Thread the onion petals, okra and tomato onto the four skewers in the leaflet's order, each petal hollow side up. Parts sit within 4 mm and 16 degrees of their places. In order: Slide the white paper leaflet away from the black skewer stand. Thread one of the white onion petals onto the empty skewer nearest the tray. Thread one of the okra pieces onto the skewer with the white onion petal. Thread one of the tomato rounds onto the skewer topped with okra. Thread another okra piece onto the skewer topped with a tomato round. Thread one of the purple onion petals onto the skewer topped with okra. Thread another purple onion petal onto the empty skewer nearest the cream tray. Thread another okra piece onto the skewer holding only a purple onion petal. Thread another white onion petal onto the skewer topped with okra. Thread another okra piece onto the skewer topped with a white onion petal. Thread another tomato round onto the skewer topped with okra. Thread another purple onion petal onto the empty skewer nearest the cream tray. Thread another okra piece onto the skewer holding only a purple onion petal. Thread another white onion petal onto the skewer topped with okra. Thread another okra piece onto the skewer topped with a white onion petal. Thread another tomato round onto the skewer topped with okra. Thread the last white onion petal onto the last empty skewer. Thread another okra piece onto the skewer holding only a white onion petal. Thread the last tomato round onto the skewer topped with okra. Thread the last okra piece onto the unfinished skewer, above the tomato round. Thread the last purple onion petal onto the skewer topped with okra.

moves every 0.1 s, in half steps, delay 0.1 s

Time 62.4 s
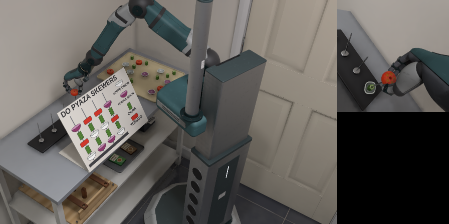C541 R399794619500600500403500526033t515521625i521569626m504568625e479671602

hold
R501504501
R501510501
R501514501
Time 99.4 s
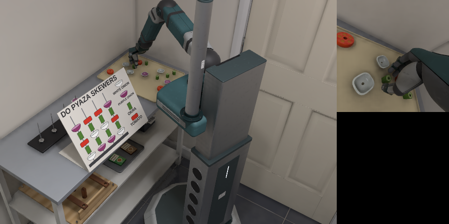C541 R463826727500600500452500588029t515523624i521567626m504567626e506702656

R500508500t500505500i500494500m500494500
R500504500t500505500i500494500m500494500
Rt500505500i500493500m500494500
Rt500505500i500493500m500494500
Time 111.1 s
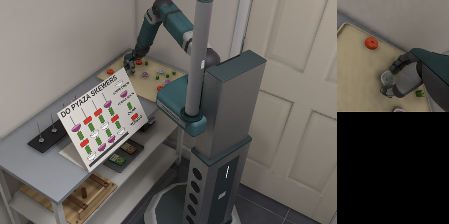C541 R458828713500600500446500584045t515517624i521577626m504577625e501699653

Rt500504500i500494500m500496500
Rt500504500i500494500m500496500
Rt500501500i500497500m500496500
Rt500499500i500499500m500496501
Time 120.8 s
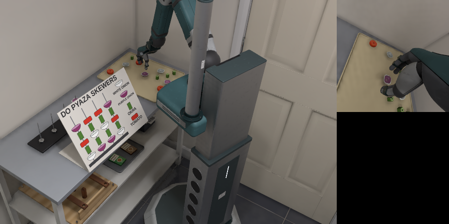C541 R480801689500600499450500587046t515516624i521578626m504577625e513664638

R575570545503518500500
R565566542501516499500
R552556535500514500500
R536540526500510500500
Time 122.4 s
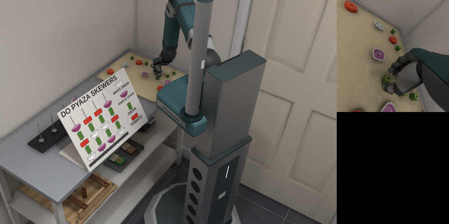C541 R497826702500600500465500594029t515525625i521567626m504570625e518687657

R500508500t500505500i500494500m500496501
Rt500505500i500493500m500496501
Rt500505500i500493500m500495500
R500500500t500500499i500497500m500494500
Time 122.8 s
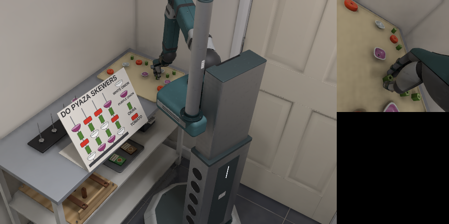C541 R497827702500600500465500594019t515529625i521561626m504565626e518689657

Ri500499499m500494500
Rm500494500
Rt501500500m500494499
R500498500m500494499
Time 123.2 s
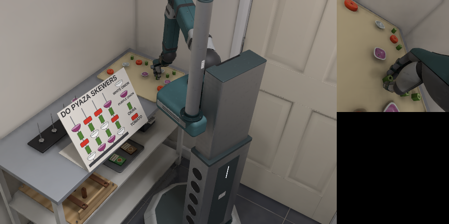C541 R497827702500600500465500594016t515528624i521560626m504558626e518689657

R500484500i500499500m500499500
R499464499t500506499i500496499m500500499
R494440495500498500500t500505499m500500499
R483420489500496500500t500505499i500496499m500499499
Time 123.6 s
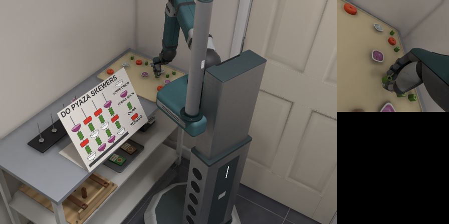C541 R497822702500600500465500594014t515529624i521559626m504555625e518686656

R465410479499490499500
R448410468499486499500t501505499i499495499m500499500
R433418460500484500500t501506499m500498500
R425426455500482500500t501507499i499494498
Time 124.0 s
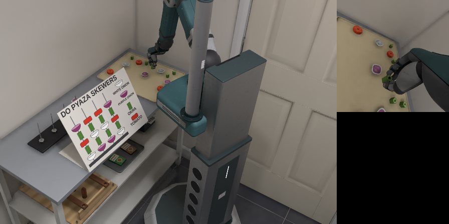C541 R489804697500600501458500591012t515529624i521558626m504555625e518670646

R418432451499478499500t501508498
R415440445499478499500t501508498i500493497
R411450437499478501500t501509498
R411460431499476501500t501509498i500492498m500497499
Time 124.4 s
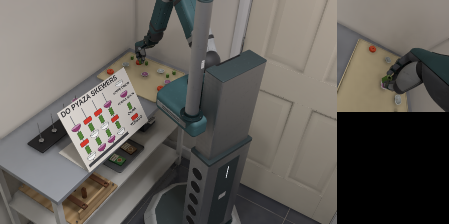C541 R472790687500600500444500583011t515530624i521558625m504554625e514660633

R411468425500474500500
R409474421500474500500
R412482418499474501500
R412488415499474501500
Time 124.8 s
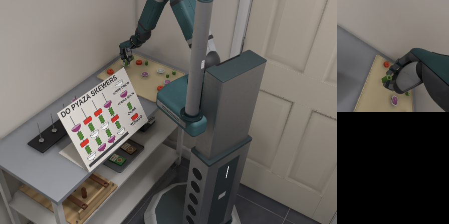C541 R454784672500600501430500571010t515530624i521558626m504552624e509655623

R413492414499474501500
R415496413499474501500
R416500411499474501500
R415502410499474501500
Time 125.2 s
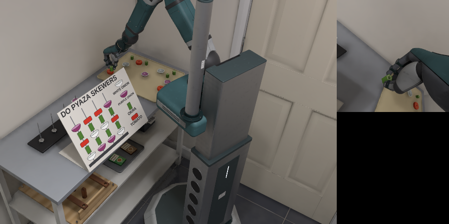C541 R437782655500600500418500557010t515530624i521558626m504552624e503655615

R416504411499476501500
R416506411499476501500t503509498i499491497m500501500
R416506411500476500500
R417508410500478500500
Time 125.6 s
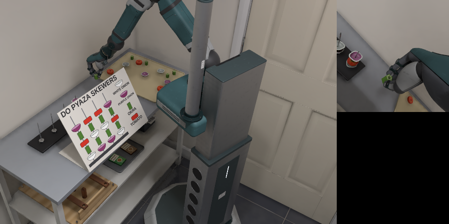C541 R420783637500600500409500541010t515530624i521558626m504552624e495658608

R417510410499478501500
R419514411499480501500
R419516414499480501500
R421518415499482501500
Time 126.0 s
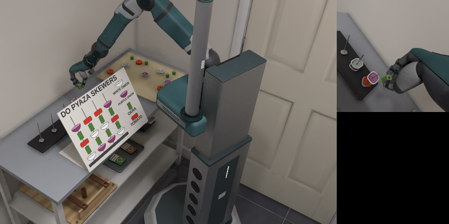C541 R403785619500600500404500527010t515531624i521558626m504553624e486663601

R429522423500484500500
R441524434500486500500
R460524455500490503500
R478520474
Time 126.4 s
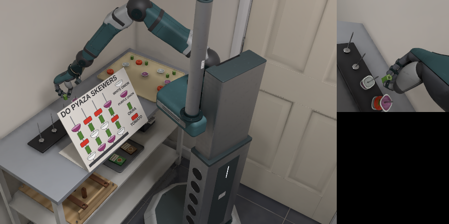C541 R389790605501600500401501516010t515531624i521558626m504553624e478671595

R491512489
Rt502505499i499493498m500501501
Rt502503499i499494498
hold
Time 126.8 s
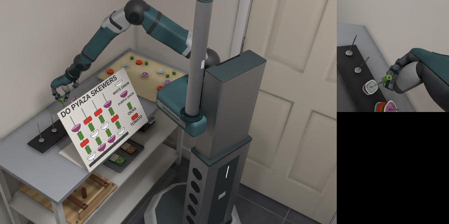C541 R387792603500600500401500515010t515530624i521558626m504553625e475674594

hold
R501504501i500495498m500499499
R500510503
R500514503
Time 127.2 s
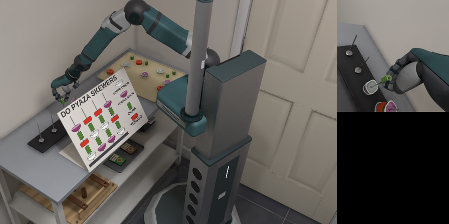C541 R388793603500600500401500515012t516529624i521557626m504553625e475674594

R501518501
R501524501500500497500
R499532501498500493500
R496538502498500485500
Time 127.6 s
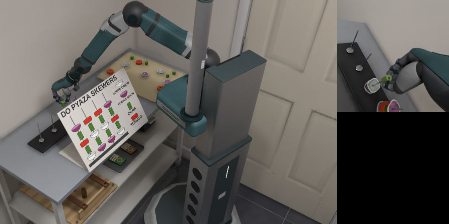C541 R388797603501600500401501515011t516529624i521558626m504553624e474677594

R494544500496500477500
R494546500498500482500
R497544500498500487500
R500540500
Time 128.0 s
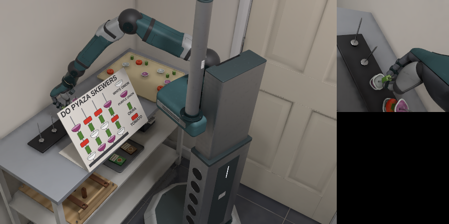C541 R387806603514599498402514515012t516528624i521557625m504553624e469685595

R500536500
R500528500
R500518500
R500508500
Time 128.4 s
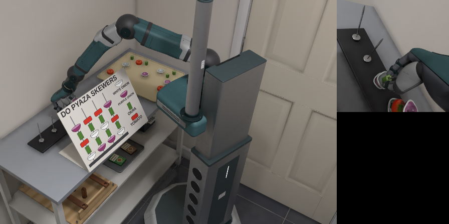C541 R387813603516599498402516515012t516528624i521557625m504553624e467691595

hold
Rt500506499i500497499
hold
Rt500505499
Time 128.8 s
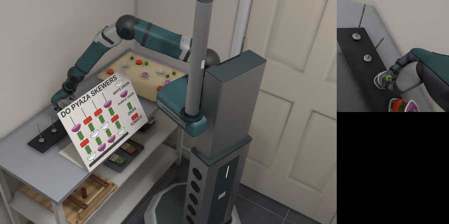C541 R387814603515599498402516515012t515528624i521557625m504553624e466692595

Rt501501500i500499500
R500498500t501499500i500501500m500501500
Rt501497500i500503500m500503500
R500494500t501495500i500505500m500506500
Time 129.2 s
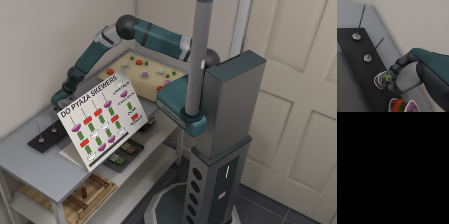C541 R387814603515599498402516515014t515527625i521558626m504553624e466692595

R500482500t500483499i500521499m500517500
R501466501500500503500t500479500i500524500m500529501
R504440501502500513500t499486500i500521500
R510418504502500524500i500510500m500516501
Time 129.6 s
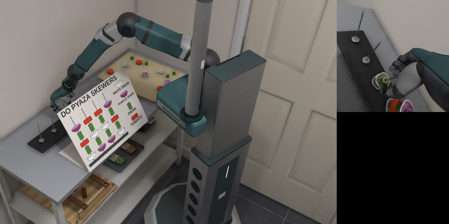C541 R387809603514599498402514515052t516510625i521579625m504575625e468689595

R519408512504502523500m500506500
R529412524503506514500t500501500
R541424541500508506500
R554436553500512500500
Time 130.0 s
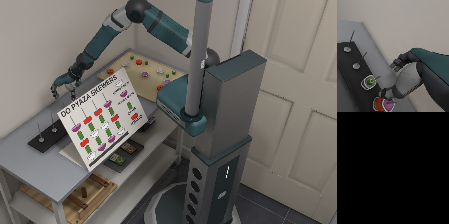C541 R391790607500600500402499517062t515508625i521585625m504585625e476673595

R567448563499514499500
R572454570499516499500
R573458574501518499500
R575458575501518499500
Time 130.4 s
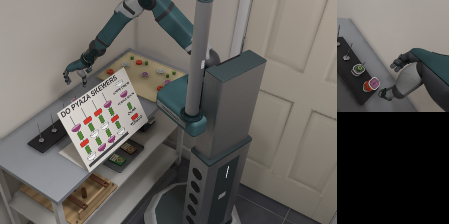C541 R405779620499600500404499528062t515508625i521585625m504585625e487661599

R576462576500518497500
R578464578500520497500
R578468578501520499500
R578472578500522500500
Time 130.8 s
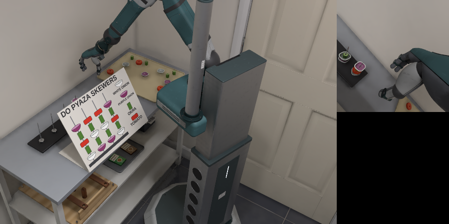C541 R420771635500600500409500541062t515509625i521585625m504585625e499653603

R575482572499520499500
R572492567500520497500
R574506564501520499500
R583520561501520499500
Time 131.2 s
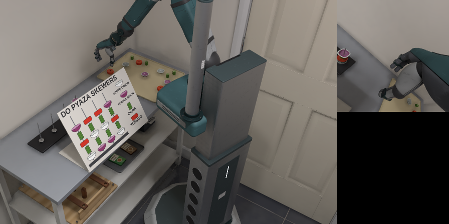C541 R435768648499600500416500554062t515509625i521585625m504585625e509648606

R588534555501520499500
R590546551500520500500
R589556545500522500500
R588562541500520500500
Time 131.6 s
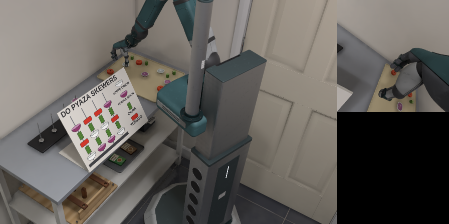C541 R453776658499600500425499566062t515509625i521585625m504585625e512648611

R588566535501520499500
R587570532501520499500
R586572531499520499500
R585572529500520500500
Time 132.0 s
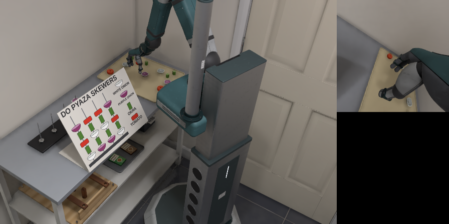C541 R471790665500600500435500576062t515508625i521585625m504585625e512653622

R585574529501520499500
R585574529501522499500
R580574531500522500500
R579574530500522500500
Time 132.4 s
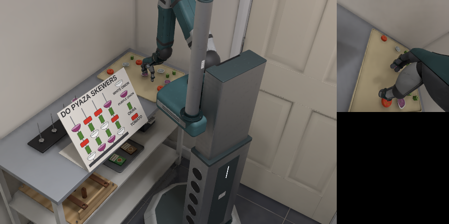C541 R487805671500600500448500585062t515509625i521585625m504585625e512664636

R570568527501520499500
R559558525501516499500
R542542520501512499500
R527528512
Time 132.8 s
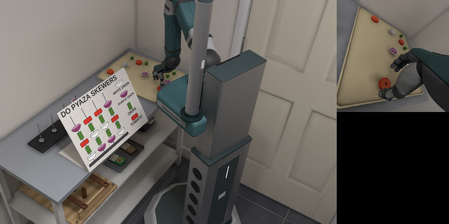C541 R500819676500600500459500591062t515509625i521585625m504585625e515677650

R513514507500504500500
R506504503500502500500
hold
hold
R499506501t500505500i500495500m500495500
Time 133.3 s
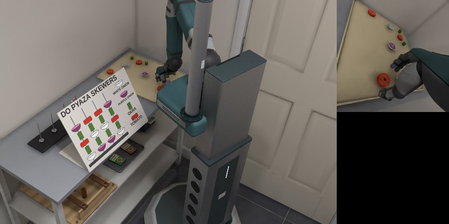C541 R503822677500600500462500592062t515509625i521585625m504585625e517681653

R497514506
R497522506i500495500m500495500
R497526506t500504500i500495500m500495500
R497526503t500504500i500495500m500495500
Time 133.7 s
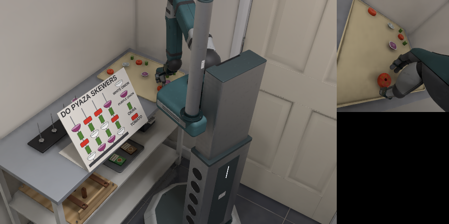C541 R502824678500600500462500592053t515513625i521581625m504581625e516683654

R499520501t500504500i500495500m500495500
R500512500t500504500i500495500m500495500
R500506500t500504500i500495500m500495500
R500504500t500504500i500495500m500495500
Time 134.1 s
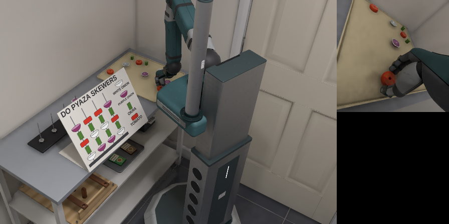C541 R502828678500600500462500592043t515517625i521575625m504575625e515688656

Rt500505500i500495500m500495500
Rt500505500i500495500m500495500
Rt499500500i500499500m500495500
Rt500503499i500498499m500499499
Rt500508498i500495499m500499499
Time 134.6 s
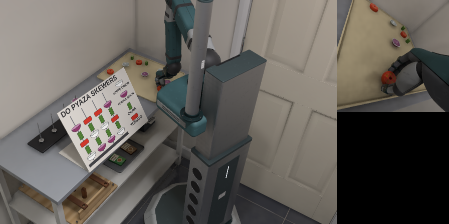C541 R502829678500600500462500592034t515520625i521570626m504569626e515688656

R500498500t501511498
R500484500
R497468500i499494499m500497499
R492446500500498500500
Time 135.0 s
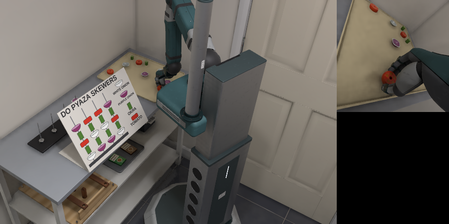C541 R502828678500600500462500592033t515522624i521570626m504570625e516687656

R483428501500496500500m500496499
R465420506500492500500i500493498
R446420508500486500500
R427424508499484499500
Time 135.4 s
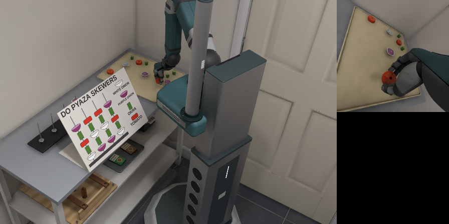C541 R498814679500600500459500591032t515522624i521569626m504569625e516674648

R417430510500482500500t501510498
R411438510500482500500
R408444508500482500500
R407450498499482501500
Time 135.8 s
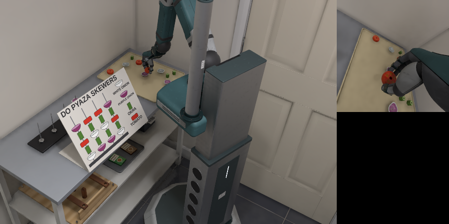C541 R482799681500600500448500585032t515522624i521569625m504569625e514663636

R406454489499482501500
R407460476500482500500
R410466465500480500500
R411472455500480500500
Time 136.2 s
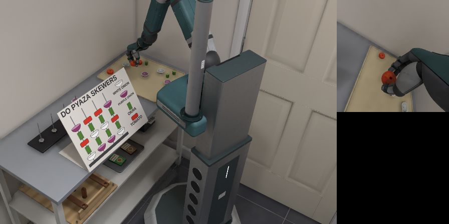C541 R463790680500600500437500578032t515522624i521569625m504569625e509659628

R412476445500478500500
R415484432500478500500
R418488424500478503500
R421494418499478501500
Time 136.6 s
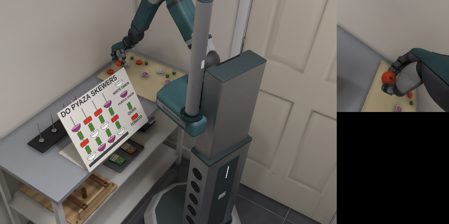C541 R445785669501600500425500566032t515522624i521569625m504569625e504657621

R422496414500476500500
R425500411500476500500
R426502409499476501500
R427504411499478501500
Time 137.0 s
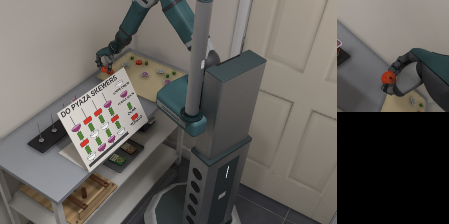C541 R430784652501600500415500553032t515522624i521569625m504569625e497658614

R427504411499478501500
R427508411500478500500
R427510411500478500500
R427512411499480501500
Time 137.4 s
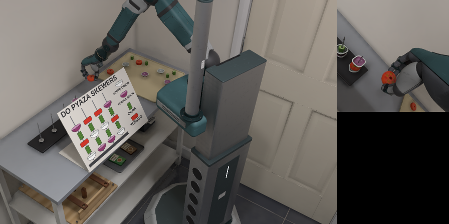C541 R415785634501600500408501538032t515522624i521569625m504569625e490661607

R427514411499480501500
R430516411499480501500
R432518415500482503500
R439520424499484501500
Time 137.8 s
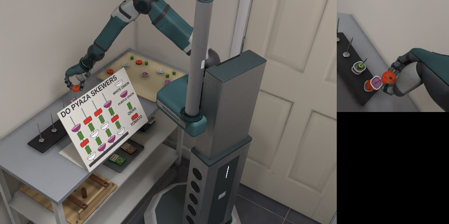C541 R400788617501600500403501524032t515522624i521569625m504569625e482667600

R448522435500486500500
R466522457
R482520475499496501500
R494512489
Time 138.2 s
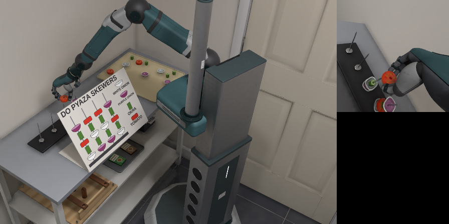C541 R389793604501600500401501515032t515522624i521569625m504569625e476674594

hold
hold
hold
R500504500
